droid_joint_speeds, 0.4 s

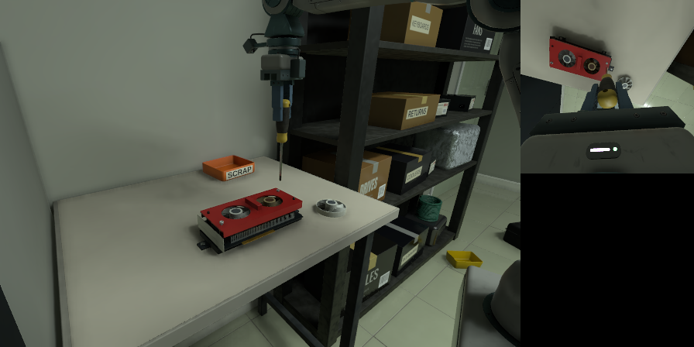R joints -19 21 -20 71 7 90 172, 572 45 243, -1 0 -100, 13 -99 0, 31. Torso joints 341. Base. Camera 229 559 332, 58 -74 -35, -78 -62 0

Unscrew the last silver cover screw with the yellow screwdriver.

[0.00, 0.01, 0.00, 0.01, 0.00, -0.01, 0.00, 1.00, 0.000, 0.000, 0.000, 0.000]
